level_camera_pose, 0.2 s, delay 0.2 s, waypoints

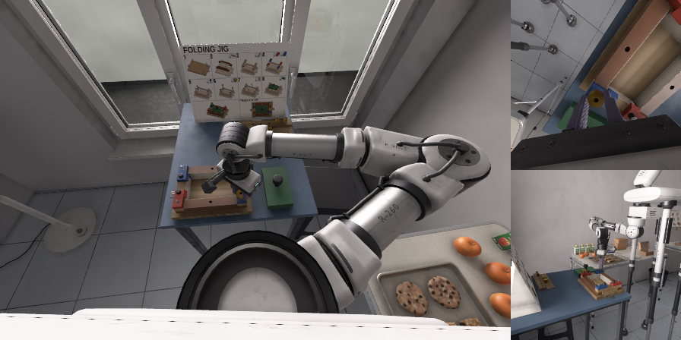R -44 525 284, 0 100 1, -80 -1 59, 27. Base. Head 1 55. Camera 620, 0 82 58, 100 0 0
R489631321500600501420499559027 B500500500 E500500

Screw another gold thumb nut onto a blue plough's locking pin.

R489631322500600500488500599014
